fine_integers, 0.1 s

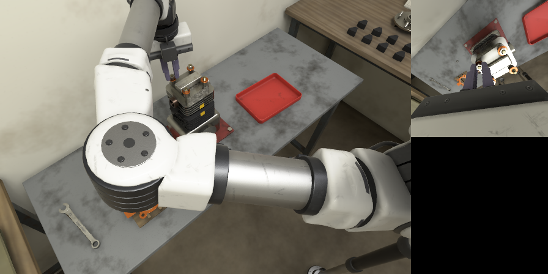R 763 46 978, 1 -1 -100, -38 -92 0, 12. Base. Camera 305 287 1458, 45 -32 -84, -63 -77 -4
76331,4644,97823,30772,-6154,229,1204,0,0,0

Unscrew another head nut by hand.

76438,4653,97819,31270,1744,127,6,-4,22,0
